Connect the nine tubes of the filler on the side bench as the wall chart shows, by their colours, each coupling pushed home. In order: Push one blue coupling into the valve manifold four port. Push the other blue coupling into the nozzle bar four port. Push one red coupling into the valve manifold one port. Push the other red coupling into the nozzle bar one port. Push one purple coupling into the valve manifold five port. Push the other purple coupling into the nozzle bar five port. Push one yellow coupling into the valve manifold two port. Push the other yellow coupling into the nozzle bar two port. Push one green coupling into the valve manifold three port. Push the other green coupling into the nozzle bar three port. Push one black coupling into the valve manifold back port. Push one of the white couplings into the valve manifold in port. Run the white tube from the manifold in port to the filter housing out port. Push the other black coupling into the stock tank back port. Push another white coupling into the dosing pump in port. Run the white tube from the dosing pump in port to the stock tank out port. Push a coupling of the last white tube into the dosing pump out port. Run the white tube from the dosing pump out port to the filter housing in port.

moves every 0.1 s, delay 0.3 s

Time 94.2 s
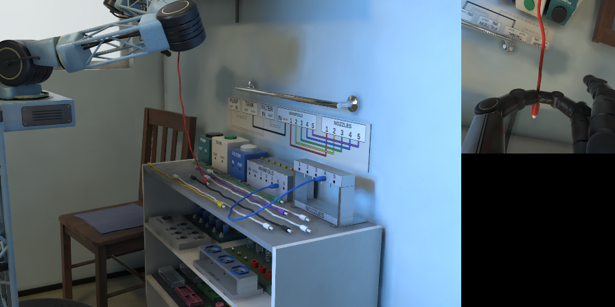C513 R454503757576549544442518580000t500489658i530594676m500507660r470595676e462494632

R501480501503501500500t500515490i500499501m500476483
R501485500502501499500t500512492i500496502m500481487r500496502
R500487500502501499500t500509495m500486492r500496502
R500490500i500499500r500499501
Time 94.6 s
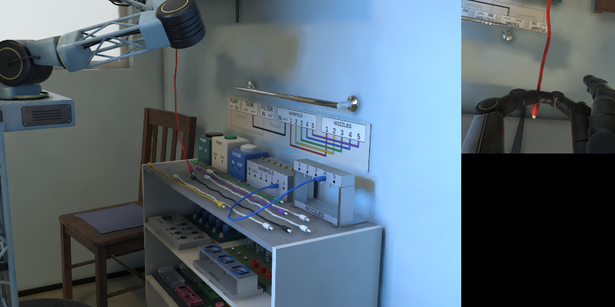C513 R455489757578544545448505585000t500489658i530594676m500507660r470594676e462491634

R500494501i500501499r500501499
R500496500i500502499r500502499
R500497500i500502499r500502499
Rr500502499
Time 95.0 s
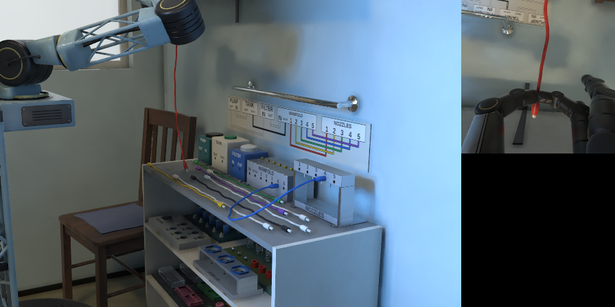C513 R455483758579542545449504586000t500489658i530591678m500507660r470591678e461489634

Ri500502500
hold
hold
R502500491
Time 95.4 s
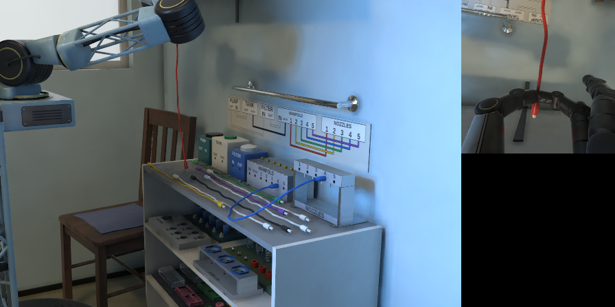C513 R455482758579542545449504586000t500489658i530593677m500507660r470593677e461488634

R504500480
R506500469
R507501464
R507502461
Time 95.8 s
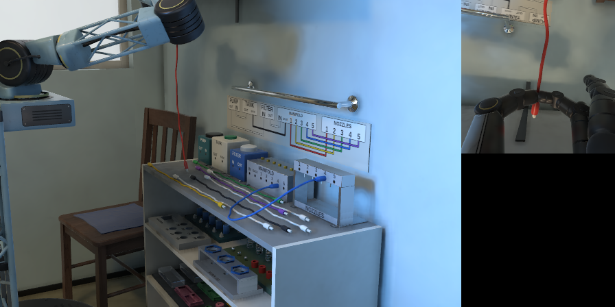C513 R456482755579542545449504586000t500489658i530595677m500507660r470594676e461488633

R507502460
R506503460500501501500t500510494m500484490
R505506461499501503500t500512492m500482488r500501500
R504514460496500508500t500514491m500479486
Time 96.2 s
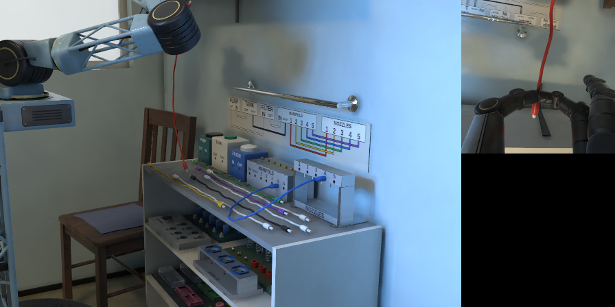C513 R458483739579542546448504586000t500489658i530595677m500507660r470594676e459495617

R502523460492500514500t500515490m500476483
R502531462489501519500t500517488m500474480e479497461
R503537465487501522500t500518487m500472478e466473451
R504539464487502523500e459463449
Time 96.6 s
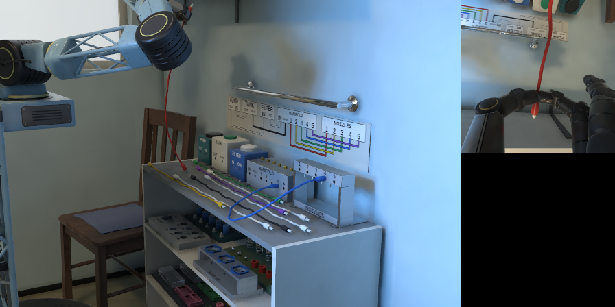C513 R460488721575550544448502585000t500489658i530595677m500507660r470595676e453504600

R508540464489502522500e459469455
R512540465491502519500e471492467
R514539465493503516500e476501472
R516539465494505515500e477500475
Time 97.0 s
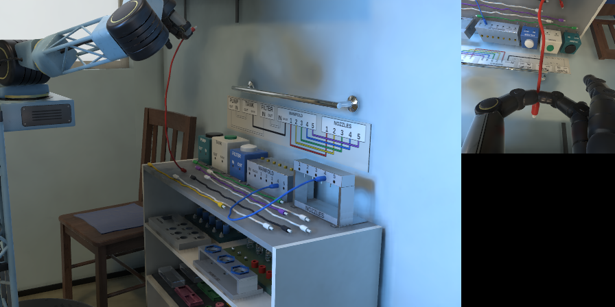C513 R461504705556577532449501586000t500489658i530595677m500507660r470595676e440497581

R516538464495506514500e481507479
R516540466495505512500e488517484
R517542468495505511500e492521487
R516543471495503510500e494520491
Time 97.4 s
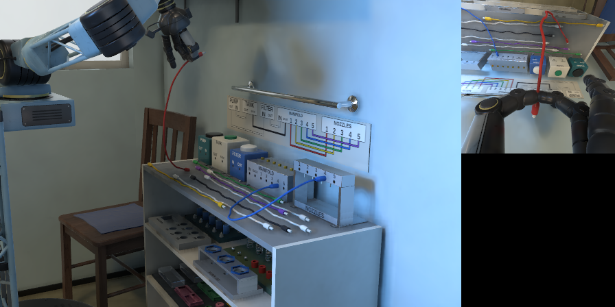C513 R466522689537590521454498589000t500489658i530595677m500507660r470595676e428495567

R516544473494502510500e497520494
R519545476494501509500e501521498
R521546480494500509500e504519501
R523547484494500508500t500518487e507517504
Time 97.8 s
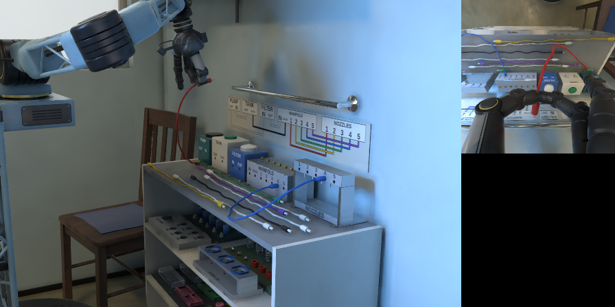C513 R473541675522597514460496591000t500489658i530595677m500507660r470595676e423504561

R524548487495501506500e509520507
R523549491496500505500
R522550495497500504500
R522550499497498503500
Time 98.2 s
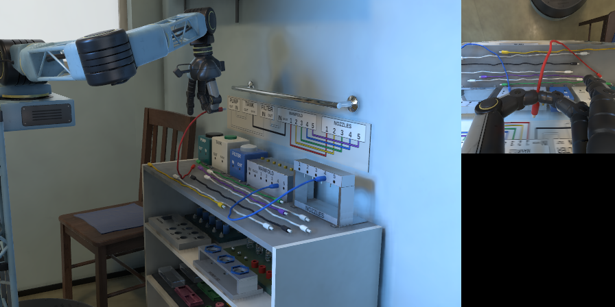C513 R482562667509599506460498592000t500489658i530595677m500507660r470595676e424513561

R521550503498496502500e512528513
R521551505498495501500e512531514
R522551505499494500500e510527513
R524549506499493499500e510523514
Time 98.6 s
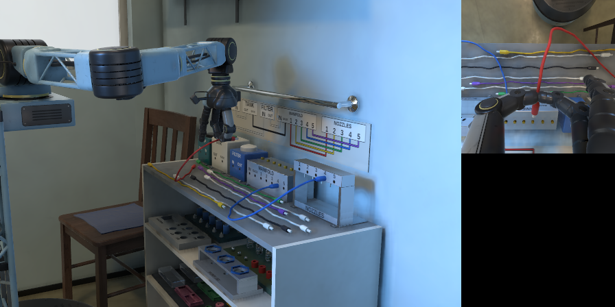C513 R491584664501600502459499591000t500489658i530595677m500507660r470595676e429522565

R525546506500493499500e509523514
R521536504500495499500e507519512
R515523503500497498500
R509510502
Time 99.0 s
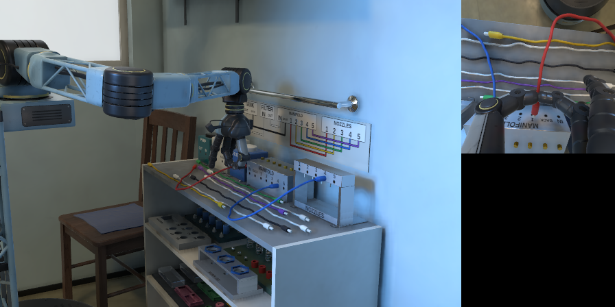C513 R501607666499600500450499587000t500489658i530595677m500507660r470595676e434534571

hold
Rt500517488i500499500m500473480r500499500
Rt500514491i500498501m500478485r500496502
Rt500511493i500496502m500483489r500494503
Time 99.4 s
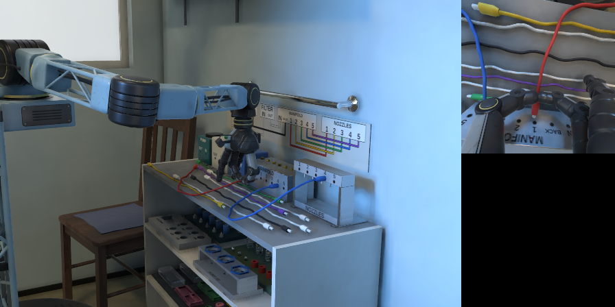C513 R507616667500600500447500585000t500489658i530595677m500507660r470595676e437540576

Rt500509495i500497501m500486492r500496501
R500500501i500499500m500486491r500500499
R502499502i500502499r500503499
R503499503t500509494r500504499
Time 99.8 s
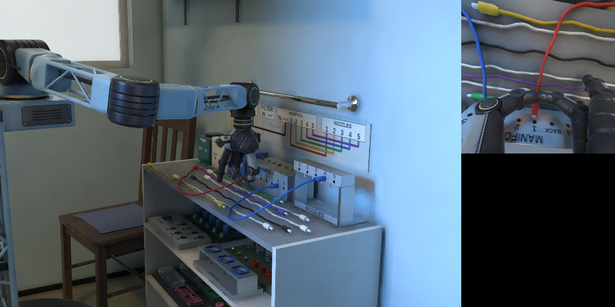C513 R507616667500600500447500585000t500489658i530592678m500507660r470591678e437540575

R504499504i500502499
R504499504i500502499r500501499
R504499503
R503500502
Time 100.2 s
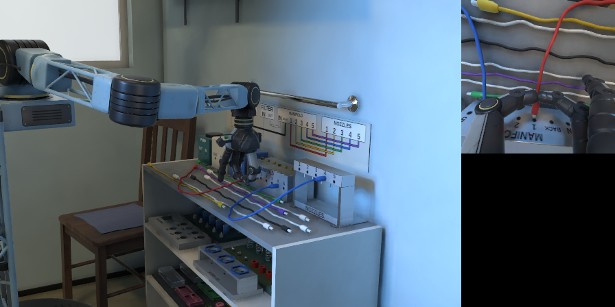C513 R508615668500600500447500585000t500489658i530593677m500507660r470593677e437540576

R502501502r500501500
R501502502
R501502501
R502501501
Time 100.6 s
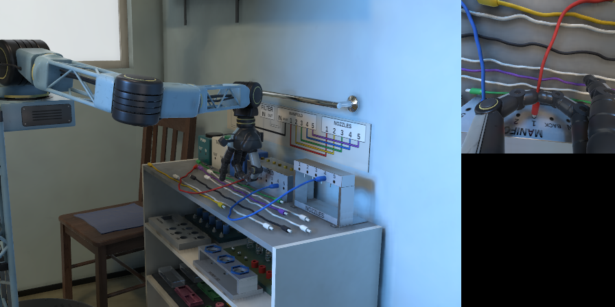C513 R509615669500600500447500585000t500489658i530594677m500507660r470594676e439539578

R502501501
R502502502
R502502502
R503501501
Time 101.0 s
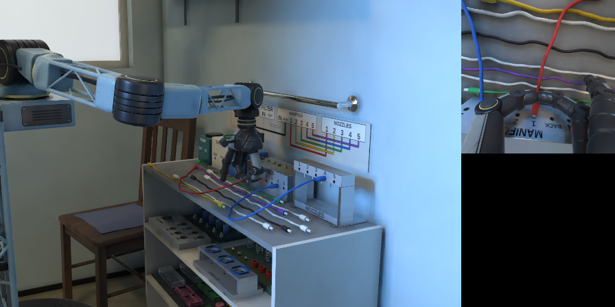C513 R510616669500600500447500585000t500489658i530594677m500507660r470595676e439540579

R503499501t500510494m500484490
R503498501t500512492m500481487
R503498502t500514491m500479485
R504498502t500515490m500476483
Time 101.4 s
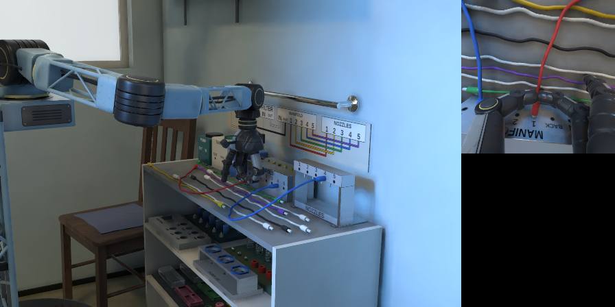C513 R511617670500600500447500585000t500489658i530594677m500507660r470594676e440540579

R505499503t500517488m500474480
R505499504t500518487m500471478
R505499504
R507499504
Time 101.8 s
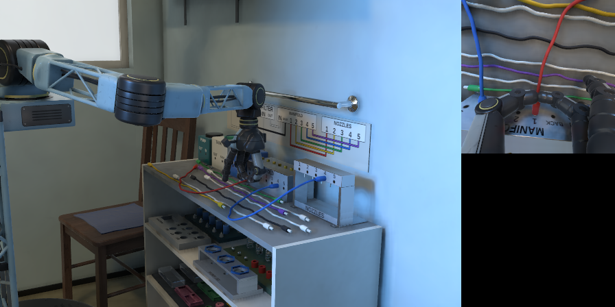C513 R512616670501600500447500585000t500489658i530594677m500507660r470594676e440539580

R508499505
R508499506
R507499505
R508498506
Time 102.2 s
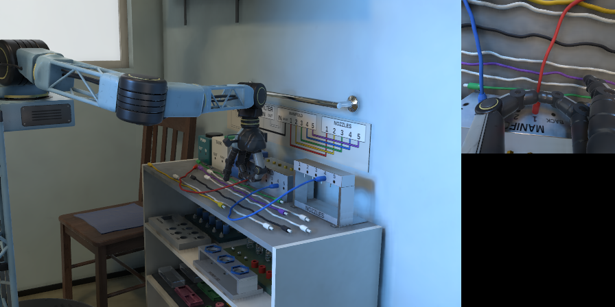C513 R513616671501600500447500585000t500489658i530594677m500507660r470594676e441539581

R509498507
R500500501t500517488m500473480
Rt500515490i500502499m500476483r500502499
Rt500514490i500504498m500477484r500504498
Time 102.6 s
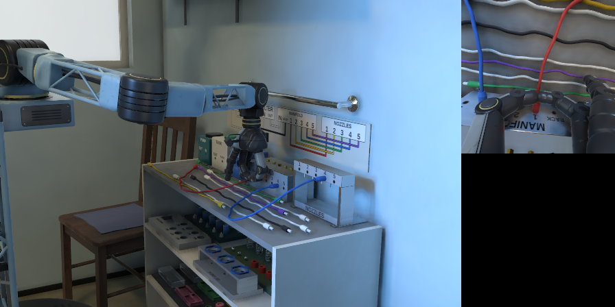C513 R514616671500600500447500585000t500489658i530594677m500507660r470594676e442539582

Rt500515490i500505498r500505498
Ri500504498m500476483
R503499501t500516489m500475482
R502499501
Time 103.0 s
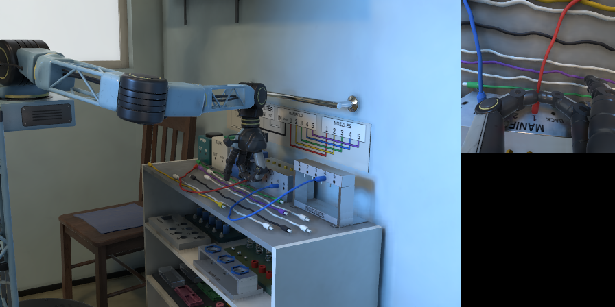C513 R513616671501600500447500585000t500489658i530596675m500507660r470597675e441539581

R499499500m500474481r500499500
R497499499t500517488i500499500
Ri500498501m500473480r500498500
Ri500498501r500498501
R499499500t500518487i500497501m500472478r500498501
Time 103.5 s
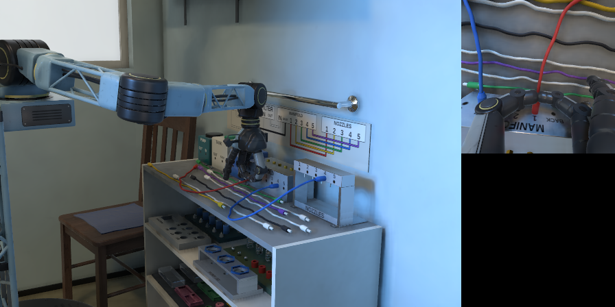C513 R513616671501600500447500585000t500489658i530599674m500507660r470599674e441539581

Ri500498501m500471478r500498501
Rm500472479r500499500
Rt500510492i500510495m500483487r500509495
Rt500498497i500517491m500500496r500520488
Rt500491500i500522487m500510500r500519489
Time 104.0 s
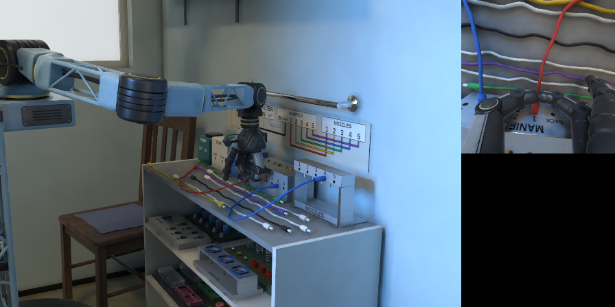C513 R513616671501600500447500585000t500489658i530596675m500507660r470596675e441538581

Rt500491500i500518487m500512500r500520486
R499500500t500492501i500512490m500510501r500512491
Rt500497500m500504500
Rm500500501
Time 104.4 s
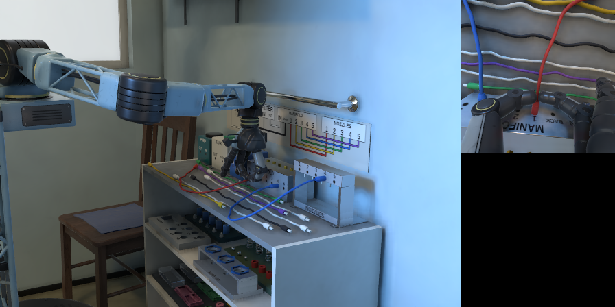C513 R512616671500600500447500585005t500484657i530616665m500512659r470615665e441538580

R499496500
R498484499t500501500m500499500
R493473499e498489495
R481468500500498501500
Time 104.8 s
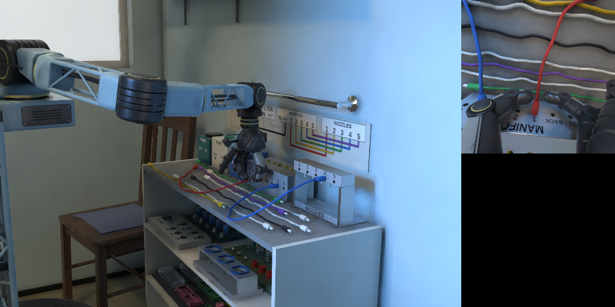C513 R512616671500600500447500585016t500480657i530624657m500519660r470624657e441538580

R469471507500496501500
R462481520500494501500
R460491532500493501500e505498506
R461496540500492501500e511502515
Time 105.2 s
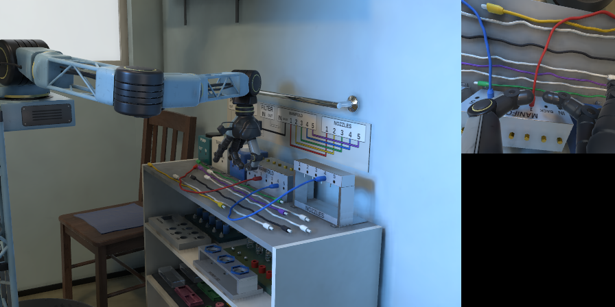C513 R506604671500600500445500584014t500480658i530624657m500518660r470624657e439534578

R463498542500491501500e514501519
R465498543500491501500e517501525
R466499544500491501500e518503528
R468500545500491501500e519502531
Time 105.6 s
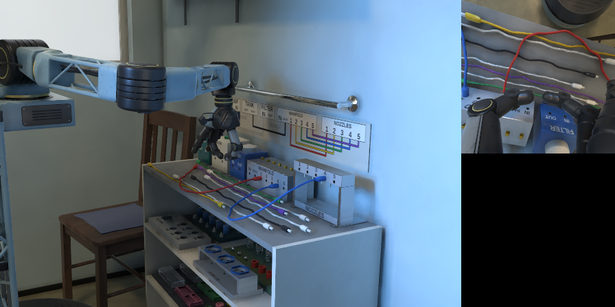C513 R490600685500600500436500577014t500480658i530624657m500518660r470624657e441531579

R469502546500491501500e519504533
R470504547501490501500e519503537
R471506547501490501500e518505538
R472507547501490501500e517507541
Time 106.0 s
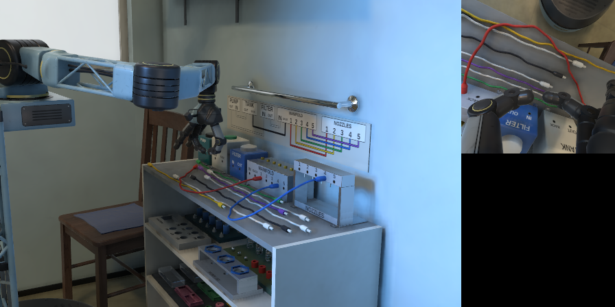C513 R476600705500600500427500568014t500480658i530624657m500518660r470624657e449532591

R474512545501492501500e514512539
R478523540501494501500e511515538
R484531532e507518530
R492529519501499500500e502519517
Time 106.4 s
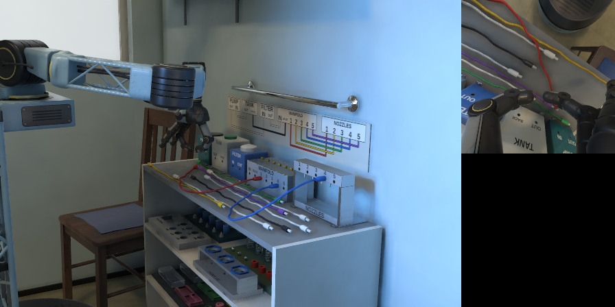C513 R463603726499600500417499556014t500480658i530624657m500518660r470624657e457534608

R498522508
R500511502
hold
hold
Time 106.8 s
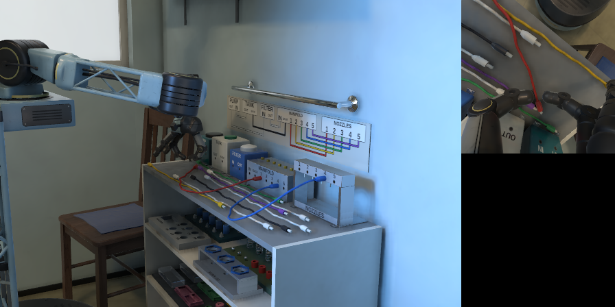C513 R458615738498600500415498553014t500480658i530624657m500518660r470624657e461541622

hold
hold
R505502507500497500500
R509505514500495500500
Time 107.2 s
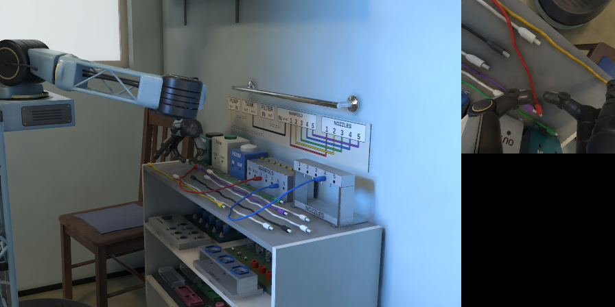C513 R458616738498600501415498553014t500480658i530624657m500518660r470624657e461542622

R509510516500496500500
R508513513500497500500
R505513508
R502512505
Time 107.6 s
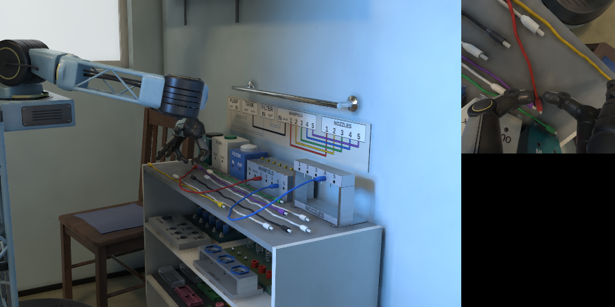C513 R461618742498600501413498549014t500480658i530624657m500518660r470624657e462542625

R501510502e498510499
R501507500e498508498
hold
hold
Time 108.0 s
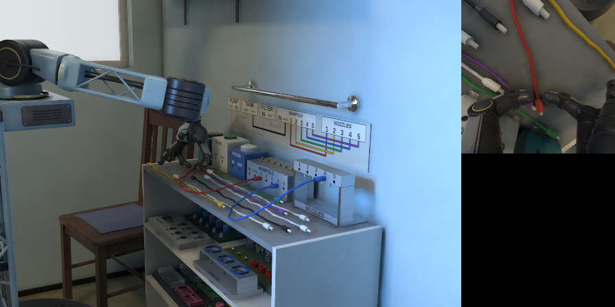C513 R462624745498600501412498547014t500480657i530624657m500518660r470624657e462544630

Rt500499501
Rt500500501m500498500
R500502500500500500500t500504501m500495500
hold
Rt500504500m500495500
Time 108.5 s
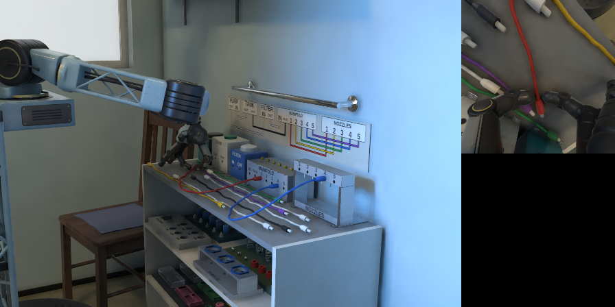C513 R463625745498600501412498547014t500481657i530624657m500518660r470624657e462546630

R499501501t500504500m500495500
Rt500504500m500495500
Rt500504500m500495500
Rt500499500m500494500
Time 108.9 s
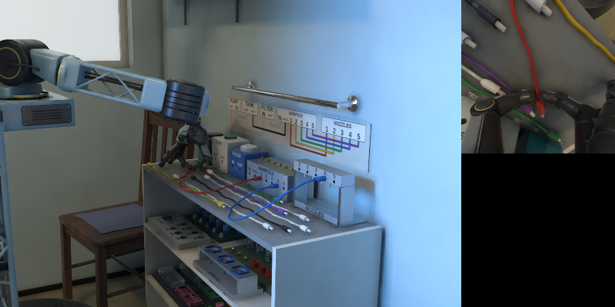C513 R463625745499600501412499547006t500484658i530624657m500513660r470624657e462546629

Rm500494499
Rt500504498i500500501m500494497
Rt500512493i500495504m500484489r500495504
Rt500519489i500493506m500475481r500493506
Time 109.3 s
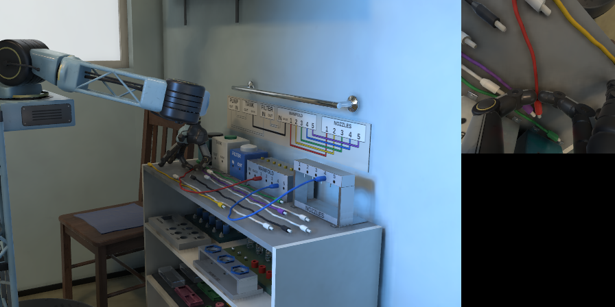C513 R463625745499600501412499547001t500485659i530624657m500509661r470624657e462546630

R500499500t500520487i500492506m500472478r500492506
R500487500i500492506r500492506
R499474499t500518488i500492506r500492506
R498459496i500492505r500492505e503479495
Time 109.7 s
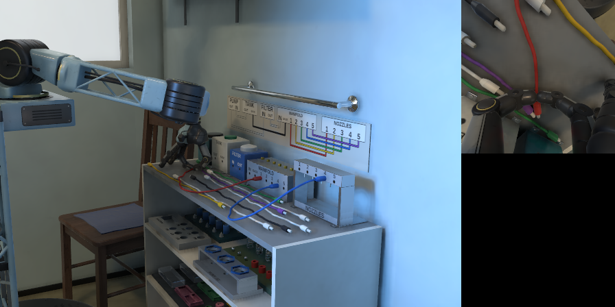C513 R463625745499600501412499547000t500487657i530620660m500505659r470620661e462546630

R497449494501501500500i500492505r500492505e502476491
R497445490501502499500t500516490i500492505m500475482r500492505e501473487
R496446487501502498500t500518488i500492505m500473479r500492505e500471486
R496447485502502498500i500492504r500492505e498471483
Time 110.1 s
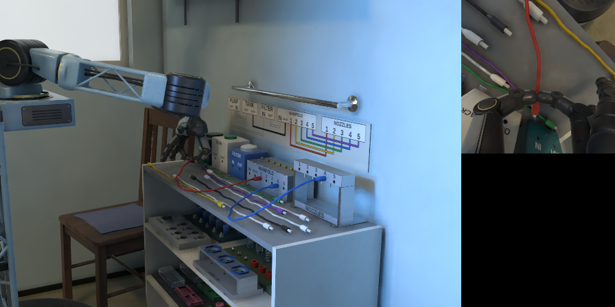C513 R462614744499600501412498547000t500488657i530611667m500505659r470611668e463540629

R497446483502502499500i500492504r500494503e496473479
R501447480502502498500i500494503e495473477
R504449479503503497500
R507451475505504497500r500498501e489480468
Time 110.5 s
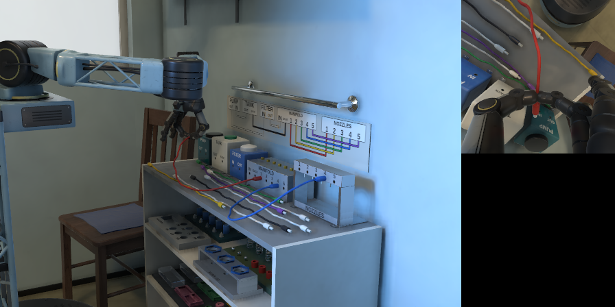C513 R461591739502600504413500550000t500488657i530601673m500506660r470601674e462528622

R511452471506504497500r500497501e485483462
R514457467506504496500e482487458
R514460465506505496500e480492459
R516460462507505496500e477494458
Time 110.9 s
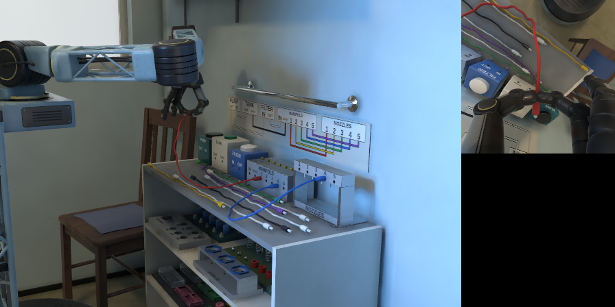C513 R462568730507599509415501553000t500488657i530595676m500506660r470597676e459517610

R516467463506505496500m500472478e477498460
R510481477e486498477
R503494493501501499500e495498493
hold
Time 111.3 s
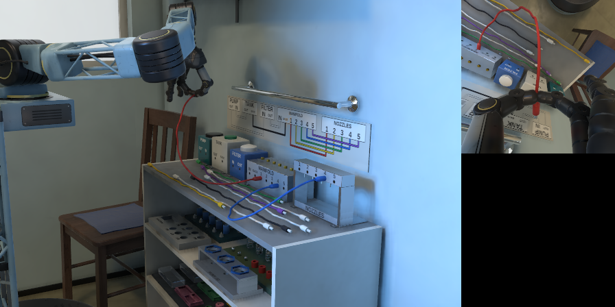C513 R468550715514597519419500559000t500488657i530595676m500506660r470594677e449513591

Rt500516490i500498501m500476482r500499500
R500500499t500513493i500494502m500480487r500495502
Rt500509495m500485491
R500500501i500498501m500486491r500499501
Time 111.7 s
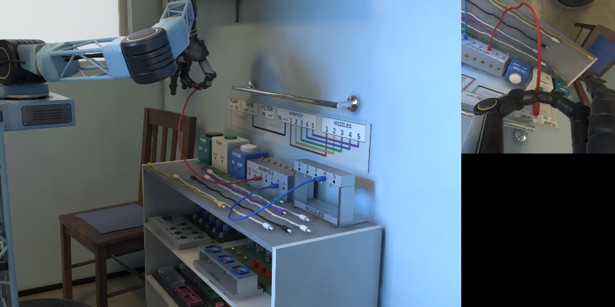C513 R471545709517596522421500561000t500488657i530595676m500506660r470594677e445513585

R500500501i500502499m500485490r500502499
Ri500503499r500503499
R502496494500501500500i500503499
R510487477502503499500r500502499
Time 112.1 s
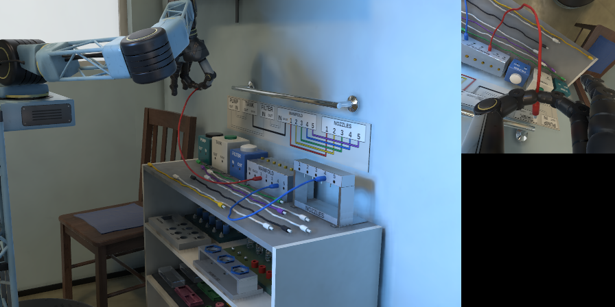C513 R471545709517596522421500561000t500488658i530590678m500506661r470590678e445513585

R517479461504505498500e476502467
R520477452504506497500t500510494m500484489e472505464
R521481452503506497500e472506467
R521484452502506498500t500512493i500501500m500481487r500501500e472505469
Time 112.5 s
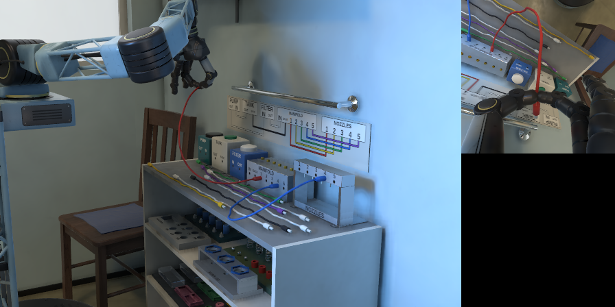C513 R473542705518596522422500563000t500488658i530594677m500506661r470593677e443512581

R521486451501506498500t500510494i500499500m500484489r500499500e473504472
R522489451501506498500i500499500m500485490r500499500e474505475
R523491451501505499500t500511494m500483489e475507477
R525496451500505500500t500510495m500485490e478505481
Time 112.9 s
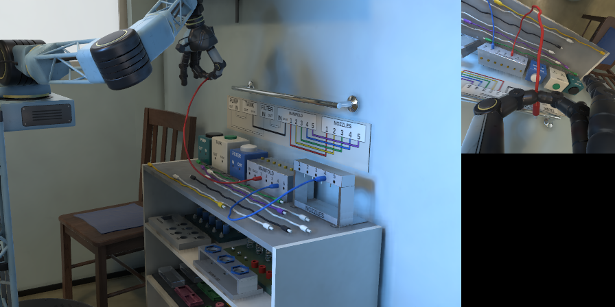C513 R482534684524594526428499569000t500488658i530594677m500506661r470594676e430515566

R526502452499505500500t500511494i500501500m500483489r500501500e481507484
R527509455498505501500t500513492m500480486e486509488
R528517457498505502500t500515490m500477483r500501500
R529525460497504503500t500516489m500475481
